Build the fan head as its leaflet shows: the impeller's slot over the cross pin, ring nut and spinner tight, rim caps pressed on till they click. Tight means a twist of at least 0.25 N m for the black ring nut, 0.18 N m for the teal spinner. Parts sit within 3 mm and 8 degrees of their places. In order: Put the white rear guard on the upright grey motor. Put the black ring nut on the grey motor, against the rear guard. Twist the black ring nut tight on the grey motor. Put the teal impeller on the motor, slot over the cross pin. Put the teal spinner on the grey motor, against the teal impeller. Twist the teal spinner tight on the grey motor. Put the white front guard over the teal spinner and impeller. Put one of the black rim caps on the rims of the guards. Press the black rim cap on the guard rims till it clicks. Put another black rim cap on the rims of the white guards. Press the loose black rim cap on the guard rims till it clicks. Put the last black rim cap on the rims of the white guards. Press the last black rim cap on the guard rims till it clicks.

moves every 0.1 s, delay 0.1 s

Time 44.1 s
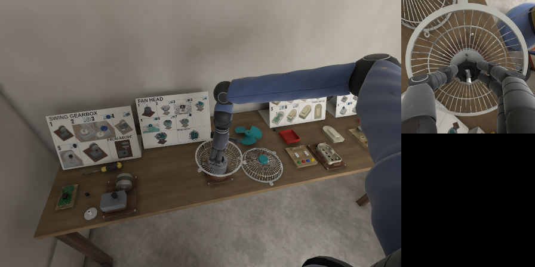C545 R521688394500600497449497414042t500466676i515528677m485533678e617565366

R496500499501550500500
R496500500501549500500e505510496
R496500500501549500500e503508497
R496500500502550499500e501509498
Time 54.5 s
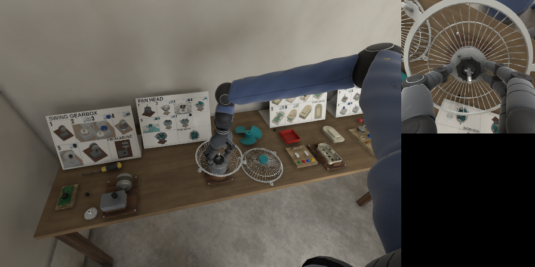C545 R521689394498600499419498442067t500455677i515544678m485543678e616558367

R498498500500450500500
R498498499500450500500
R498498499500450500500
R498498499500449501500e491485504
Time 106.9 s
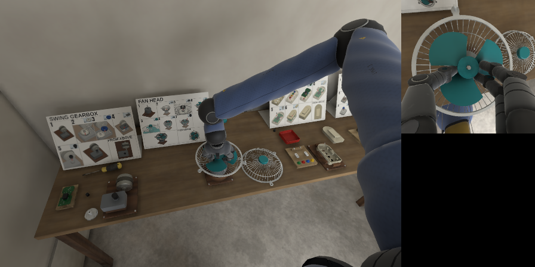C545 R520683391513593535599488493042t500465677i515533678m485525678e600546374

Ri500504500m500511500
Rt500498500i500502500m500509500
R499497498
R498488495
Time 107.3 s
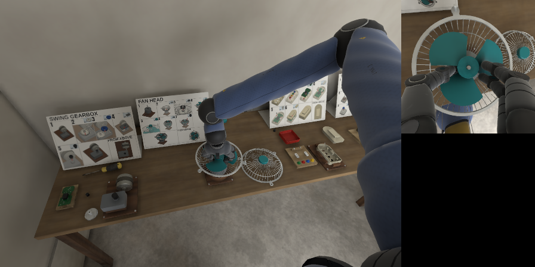C545 R520682391513593535599488493055t500460677i515538678m485536678e600546374

R497477491500500501500m500501500
R497465489497500503500
R499458488492500505500
R502457491488500508500e546479478
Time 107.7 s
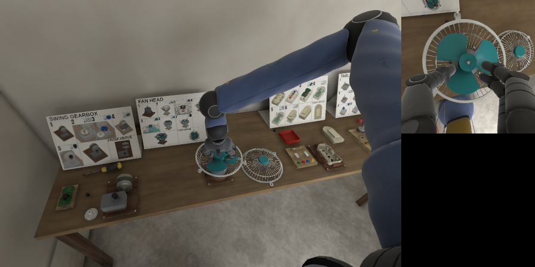C545 R520672387510594533599491494055t500460677i515538678m485537678e603542373

R504461494486499510500e551483474
R505470496488499509500
R503480497491499507500
R500490498
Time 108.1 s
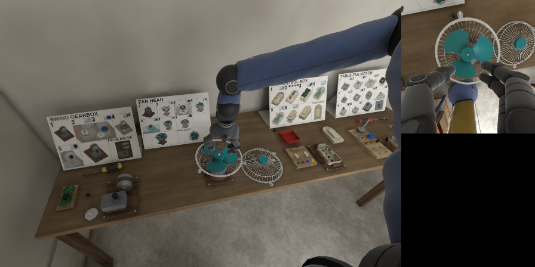C545 R521659385499599517600502495055t500460677i515538678m485537678e619534364

hold
hold
hold
hold
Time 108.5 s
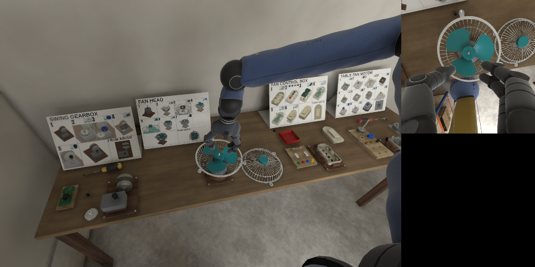C545 R521657385497599514600504496055t500460677i515538678m485537678e623534362

hold
R500499498
R500499498
hold
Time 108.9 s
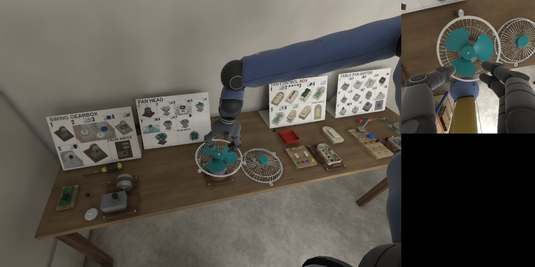C545 R521657385497599514600504496055t500460677i515538678m485537678e623534362

R499499499
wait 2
B501497505
B504490518
B508480536
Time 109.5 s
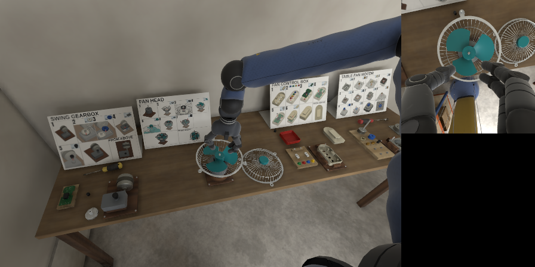C545 R521657385497599514600504496055t500460677i515538678m485537678e625534361

B511471551
B514466560
B514465562
B512469555
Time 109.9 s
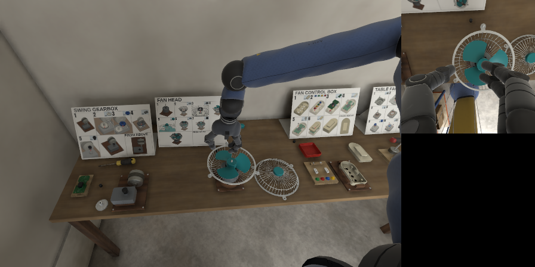C545 R522658386496599514600504495055t500460677i515538678m485537678e626534358

B509477541
B505487523
hold
hold
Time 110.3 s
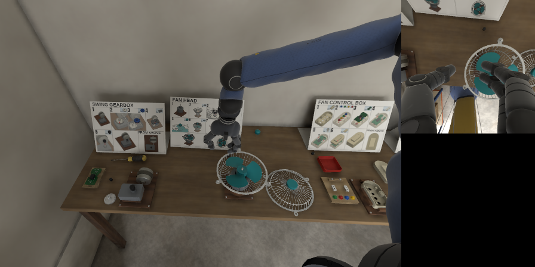C545 R520658384497599514600504496055t500460677i515538678m485537678e622534360

hold
hold
hold
hold
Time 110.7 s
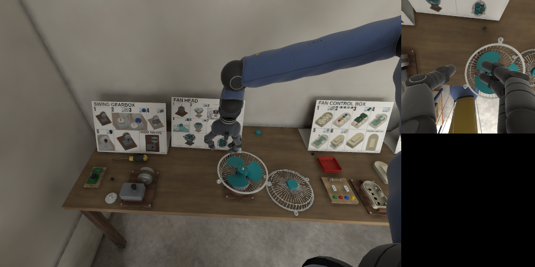C545 R521657385497599514600504496055t500460677i515538678m485537678e624534362

hold
hold
R504490504501508501500t500501500
R512484513502516503500t500507498i500496499m500496499
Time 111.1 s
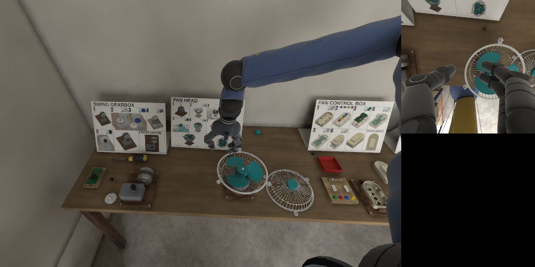C545 R521657385497599514600504495055t500460677i515538678m485537678e624534362

R522485525504526505500t500503500i500497500m500497500
R530491534505533506500t500507498i500494499m500495499
R533497539506537507500t500499501i500499501m500500501e528508482
R533501540507537508500e525510483
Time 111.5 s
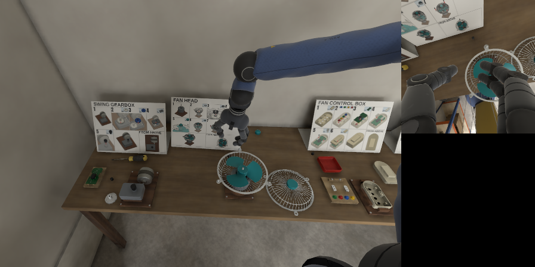C545 R530653395496598520592511463047t500465676i515535678m485534678e633535356

R532504540507536508500e523511484
R533506539507536508500t500499500e520514486
R533509539507537509500e517516488
R533511539507537510500e514516490
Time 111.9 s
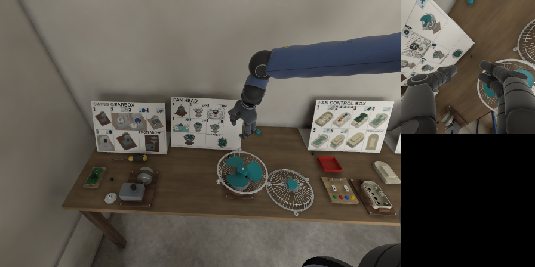C545 R546655414498595531553527419048t500464677i515535678m485535678e641538350

R532512539507536510500
R533514539506535511500
R532515539505535512500
R532517538503536512500
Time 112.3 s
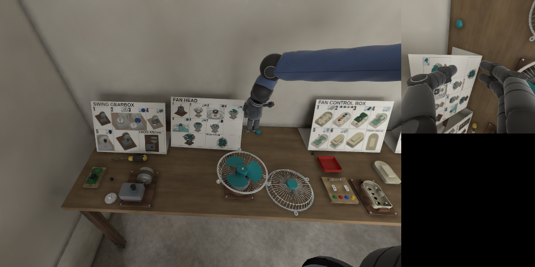C545 R560661432501593538501538407049t500464676i515535678m485535678e646544347

R530518538501535512500e498516503
R530521538499535513500e494514506
R530522537497536513500
R530525536495536513500
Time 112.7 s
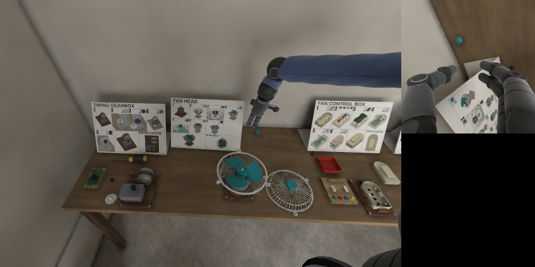C545 R573670448503594535449532420049t500464676i515535678m485535678e645550347

R527525536493535512500
R527530533491535511500
R523532530489535510500
R521534527488534509500e453525529
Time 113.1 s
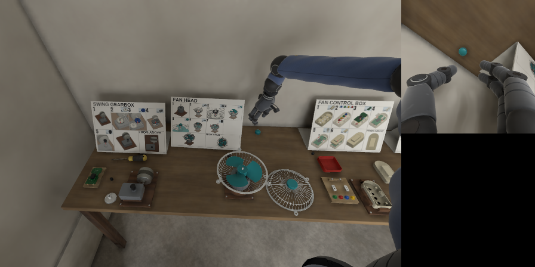C545 R585682462501598522412511455049t500464676i515535678m485535678e637559353

R516535521488531506500e443525533
R511533516489529504500e437523533
R506528509491522503500e443524526
R503518505495514501500
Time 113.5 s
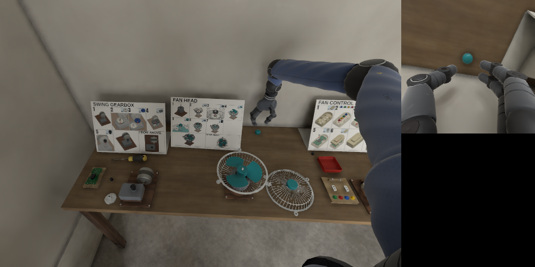C545 R591696470498600505400498492049t500464676i515535678m485535678e617568365

R501509500498507500500
R500502498499503499500
R500499498
hold
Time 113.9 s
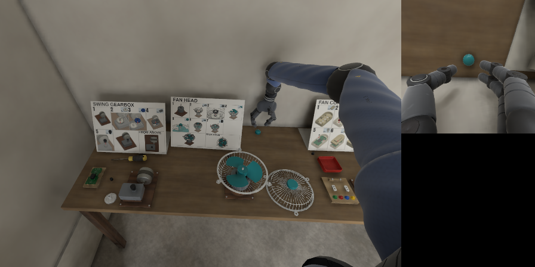C545 R593701471496600500400496506049t500464676i515535678m485535678e608573369

hold
hold
hold
hold
hold
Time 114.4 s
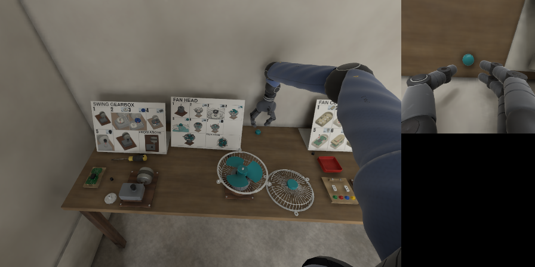C545 R592702471497600500400497506049t500464676i515535678m485535678e607573369

hold
R499497497
hold
R499498498
hold
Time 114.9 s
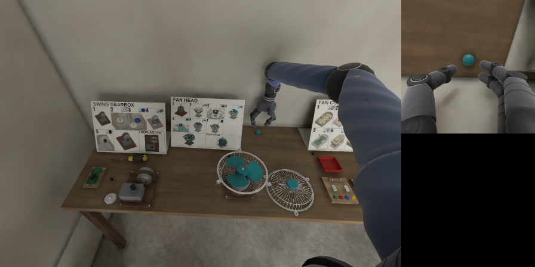C545 R592701471497600500400497506049t500464676i515535678m485535678e607573369

hold
R499506494
R500515492
R500518492500500501500
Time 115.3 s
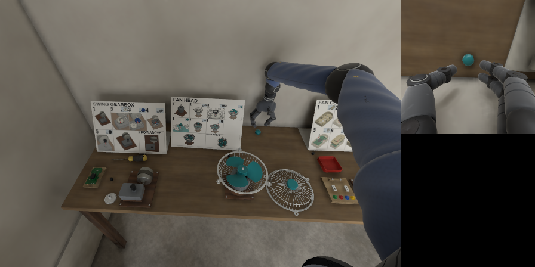C545 R592702471497600500400497506049t500464676i515535678m485535678e607573369

R499515495
R499514497
R499514498t500504500i500495500m500495500
R499513498t500505500i500494500m500494500
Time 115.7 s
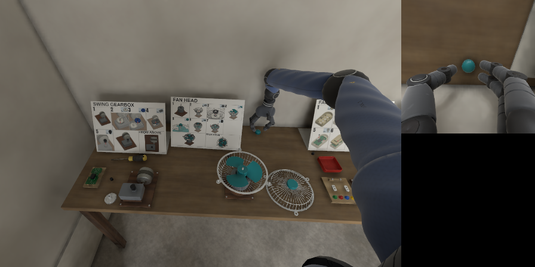C545 R592710469496600500400496506049t500464676i515535678m485535678e606578369

R498512498i500494500
R499508498t500505500i500494500m500494500
Rt500505500i500494500m500494500
Ri500494500m500494500
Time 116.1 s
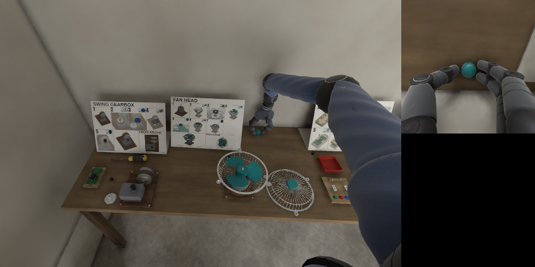C545 R592716469496600500400496506037t500469676i515528678m485529678e603582369

Rt500505500i500494500m500494500
Rt500505500i500494500m500494500
Rt500501500i500494499m500499499
Rt500503499i500496499m500496499
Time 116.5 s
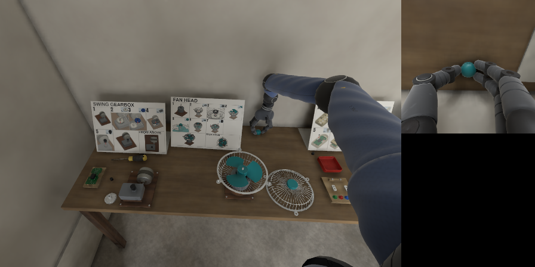C545 R592716470496600500400496506026t500474677i515522679m485523679e603582369

R499498497t500512496i500491497m500490497
Rt500520493i500487495m500485495
Rt500516494i500489496m500488496
R499496498t500516495i500488496m500487496
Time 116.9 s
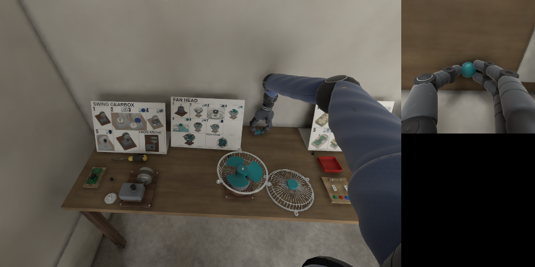C545 R592716469496600500400496506024t500475676i515520678m485521678e603582369

R499487498t500516494
R499477497501499499500i500487495
R497470493504492498500t500517494m500486495
R496467488508484497500e543484483
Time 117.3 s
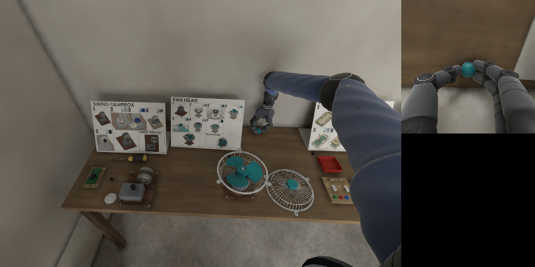C545 R592712469497600501400497506023t500475676i515520678m485521678e606579368

R494464485510479496500t500518493i500486495m500485495e547484479
R492465480510476495500t500521492i500484494m500483494
R487466476511473494500
R484469469511471492500
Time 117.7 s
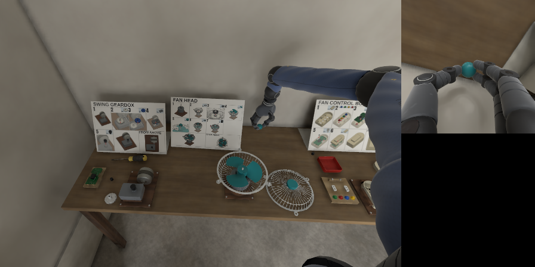C545 R590698465501599514403504478023t500475676i515520678m485521678e627569359

R481469463511468491500
R479471457510466490500
R478473454508466489500e529481477
R477476453505466488500
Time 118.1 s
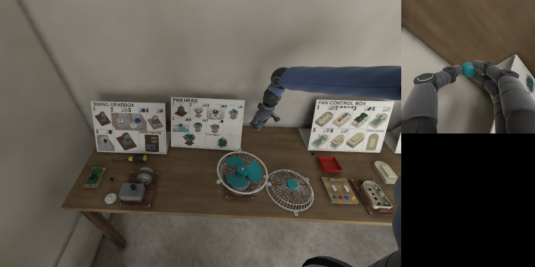C545 R583686451504595531424523440023t500476676i515520678m485521678e644560348

R476479453503466487500
R475482452500466487500
R475483452498466488500
R475484452495466488500e503490496
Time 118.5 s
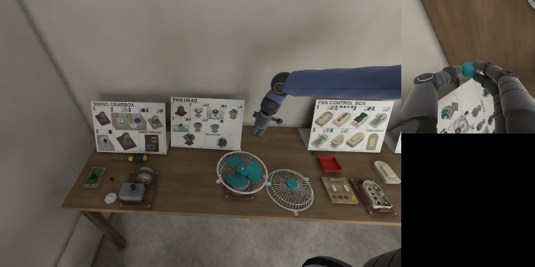C545 R573677432504592539467538414023t500476676i515520678m485521678e652554341

R476487451493466488500e499488501
R475488452491466489500e495488503
R475490452489465490500e494490506
R476491452488465491500e491490508
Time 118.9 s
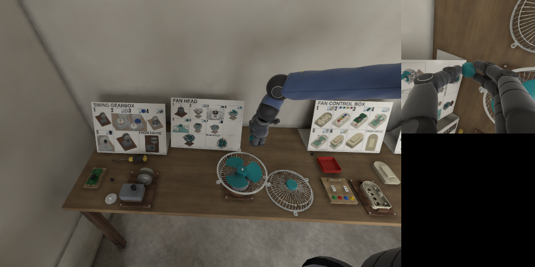C545 R563672412502594534518533407023t500476676i515520678m485521678e652549341

R475490453487465492500
R475496452486465493500
R475494453485466494500
R476499454485467494500
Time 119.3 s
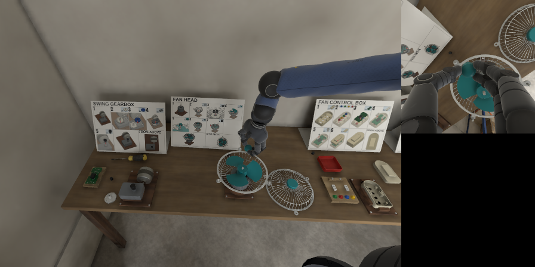C545 R553668392500598519565514426023t500476676i515520678m485521678e648544345

R478502459486469495500e476497520
R482506469489476497500e481499516
R490509483493487499500
R497509493
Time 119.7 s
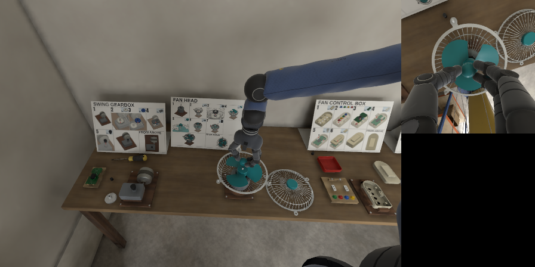C545 R545670375503600502591498459023t500476676i515520678m485521678e639543352

R499503498498499500500
R499499499
hold
hold
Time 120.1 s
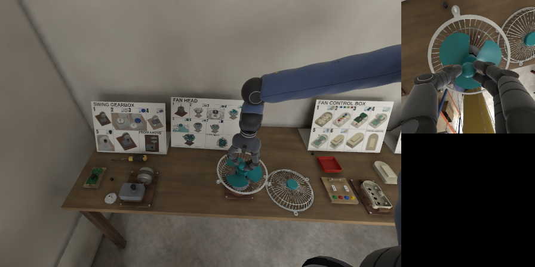C545 R544672374503600499593497463023t500476676i515520678m485521678e638544353

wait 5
R499499499
hold
R499499499
hold
